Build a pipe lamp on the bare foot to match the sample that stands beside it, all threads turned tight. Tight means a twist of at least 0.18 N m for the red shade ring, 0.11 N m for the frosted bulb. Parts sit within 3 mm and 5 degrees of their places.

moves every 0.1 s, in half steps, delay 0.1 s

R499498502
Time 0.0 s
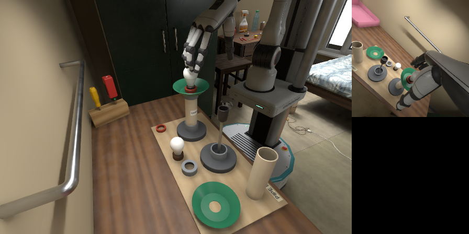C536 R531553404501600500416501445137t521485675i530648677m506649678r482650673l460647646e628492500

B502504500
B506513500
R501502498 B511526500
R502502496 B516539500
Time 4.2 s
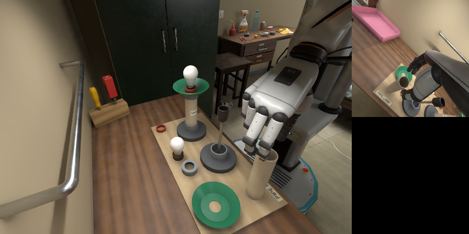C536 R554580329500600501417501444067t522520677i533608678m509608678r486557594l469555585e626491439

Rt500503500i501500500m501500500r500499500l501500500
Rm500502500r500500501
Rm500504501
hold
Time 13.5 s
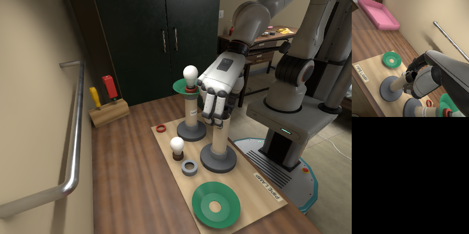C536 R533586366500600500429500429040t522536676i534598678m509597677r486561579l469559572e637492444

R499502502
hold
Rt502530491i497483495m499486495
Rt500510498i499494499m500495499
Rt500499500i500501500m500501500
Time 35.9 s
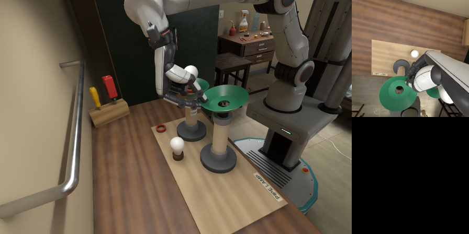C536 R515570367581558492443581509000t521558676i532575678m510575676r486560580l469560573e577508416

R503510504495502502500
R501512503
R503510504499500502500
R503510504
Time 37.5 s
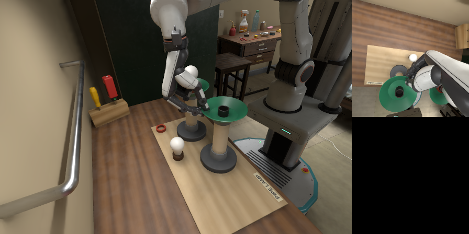C536 R517577367569572491429570509000t521558676i532575678m510574676r486560580l469560573e589500420

hold
Rt502520492i499491496m499492496
Rt501500500i500499500m500499500
Rt500499500i500501500m500501500
Rt500499500i499502500m500502500
Rt500499500i499502500m500502500
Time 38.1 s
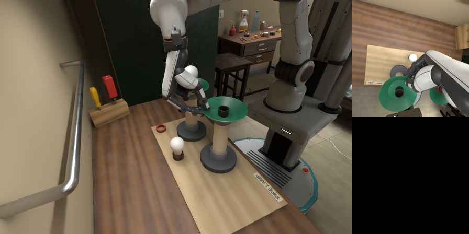C536 R517577367569572491429570509000t522555676i533576678m510575677r486560580l469560573e589500420

Rt500498500i500503500m500503500
Rt500492500i500509500m500509500r500500504l501497503
Rt500491500i501509500m500509501r500498505l500498504
Rt500494500m499506501r501496506l501497507
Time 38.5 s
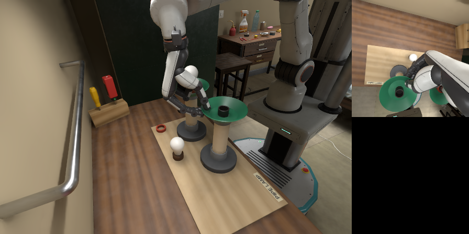C536 R517577367569571491429570509008t521552676i532580678m510581677r486560581l469559573e589500420

Rr500498507l501499505
R495492502r500500506
R483480503m500501500r500501505l500500502
R464476509500494500500t500495500i500506500m500506500r500500503l500500502
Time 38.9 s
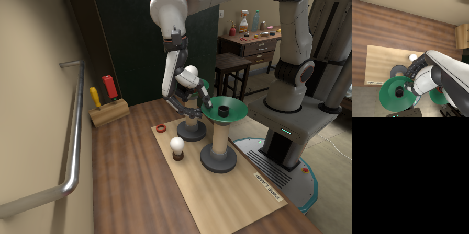C536 R516576367569572491429570509020t522546676i533587678m509586678r486557590l469556580e589500420

R446482520501482503500t500489500i500511500m500512500r500500503l500500502
R430500530500468509500t500485500i500515500m500515500l501500502
R420522536498454517500t500487500i500512500m500512500l501500502
R420538541495448524500l501499502
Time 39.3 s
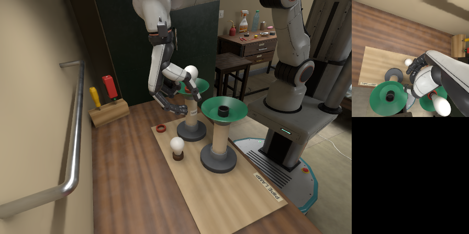C536 R505573371568574500426568500042t521535676i533598678m509598678r486557594l469556583e580505418

R431540542493448528500
R439538543489450532500
R442538545485450535500
R452538552481452533500
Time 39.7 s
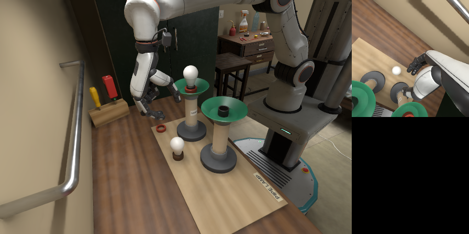C536 R487582380549585520422552466056t521528676i533605678m509605678r486557594l470555585e577507420

R466538561477452533500
R477538569476452531500
R485536571476456526500
R491542569476458522500
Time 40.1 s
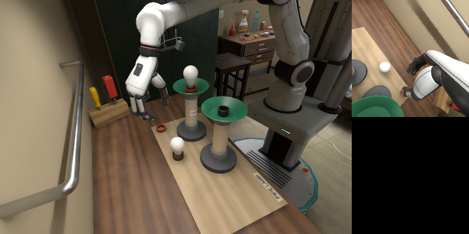C536 R478592392521596519433528432056t521528676i533605678m509605678r486557594l470555585e582502428

R495552569476458517500
R501564567478458514500
R503576557483462507500
R506582547487464505500
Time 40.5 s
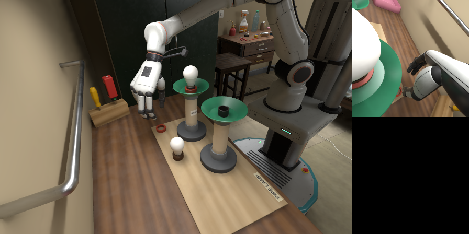C536 R475603406504600506457507410056t521528676i533605678m509605678r486557594l470555585e580503437

R505568531493474501500
R504544520498484499500
R504518506500492500500
R504504502
